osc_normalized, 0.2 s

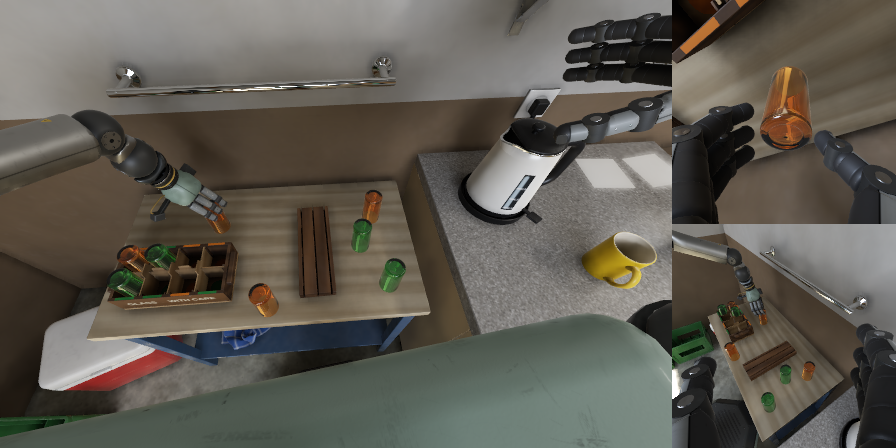R 354 -327 544, 57 69 -44, 79 -61 7, 126, tips 0 -75 145, 23 74 147, 0 74 147, -23 74 147. L 642 248 112, 19 -23 -95, 66 75 -4, 56, tips 0 38 145, 23 -36 147, 0 -36 147, -23 -36 147. Base. Camera 123 -14 708, 54 -10 -83, -19 -98 0

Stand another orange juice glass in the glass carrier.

[0.000, 0.003, 0.001, 0.000, 0.000, 0.000, -1.00, 0.000, 0.000, 0.000, 0.000, 0.000, 0.000, 0.000, 0.000, 0.000, 0.000, 0.000, 0.000, 0.001, 0.001, -0.047, 0.000, 0.000, 0.000, 0.25, 0.000, -0.017, 0.000, 0.000, 0.019, 0.000, 0.000, 0.019, 0.000, 0.000, 0.019, 0.000, 0.000, 0.000, 0.000]
